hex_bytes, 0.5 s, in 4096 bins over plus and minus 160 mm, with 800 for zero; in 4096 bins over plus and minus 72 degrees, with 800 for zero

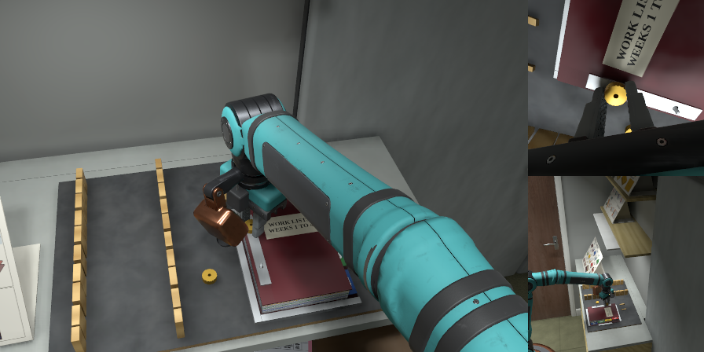R 9 707 582, 0 100 0, 72 0 -69, 24. Base. Camera 1572, 3 71 70, 100 -5 0

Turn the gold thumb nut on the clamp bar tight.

8007F680F806808E71E02800800800
